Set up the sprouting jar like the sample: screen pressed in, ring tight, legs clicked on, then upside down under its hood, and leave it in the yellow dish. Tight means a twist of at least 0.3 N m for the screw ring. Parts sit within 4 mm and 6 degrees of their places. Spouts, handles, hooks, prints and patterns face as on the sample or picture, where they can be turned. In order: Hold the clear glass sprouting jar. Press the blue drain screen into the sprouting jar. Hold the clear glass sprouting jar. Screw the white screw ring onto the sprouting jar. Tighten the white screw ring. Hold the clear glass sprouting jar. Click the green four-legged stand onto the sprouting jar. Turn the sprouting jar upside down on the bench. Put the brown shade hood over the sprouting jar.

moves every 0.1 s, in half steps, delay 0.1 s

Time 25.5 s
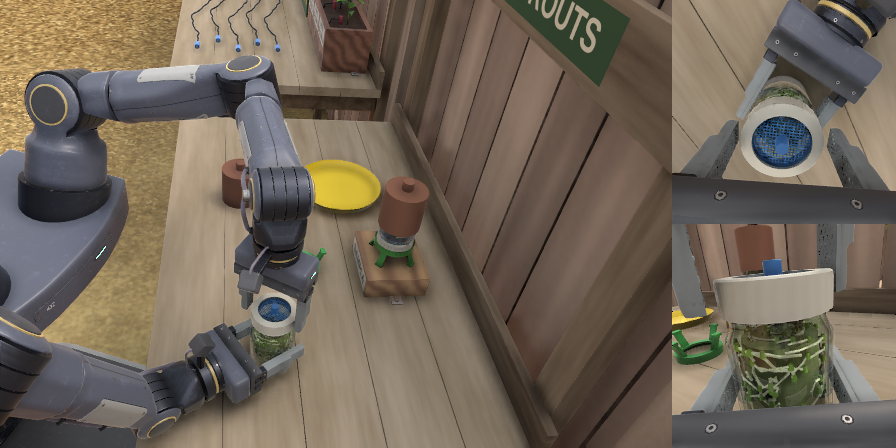C540 R501681396578500562562500422070e432613326 L495666391500600500403500524080e476610467

L499500502500396500500
L499498502500404500500
L499500502500416500460
L499498502500442500460
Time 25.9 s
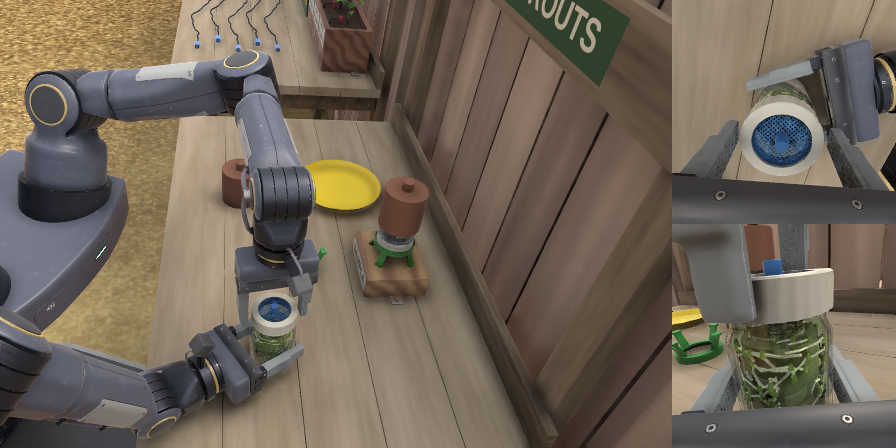C540 R501681396578500562562500422070e432613326 L495666391500600500411500455080e475608466

L499498502500468500460
hold
L496500499500498500460
L496500499500500500490
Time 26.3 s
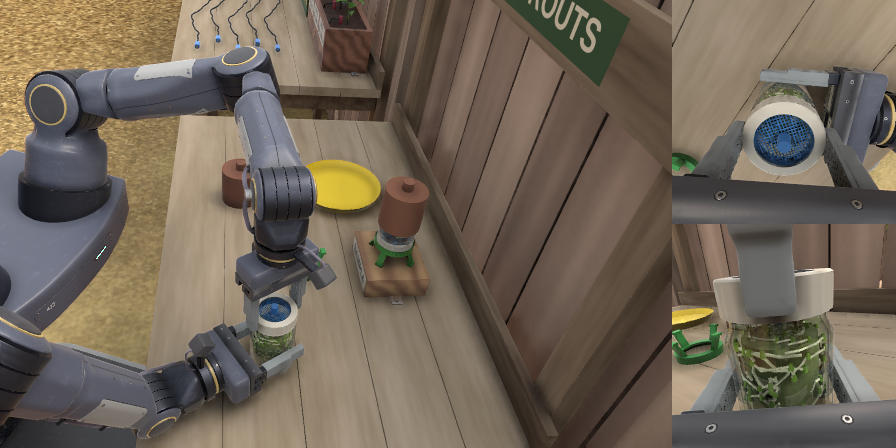C540 R501681396578500562562500422070e432613326 L496666391500600500422500437069e475607466

L496500499500500500490
L496500499500502500490
hold
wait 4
L497500500499542502500
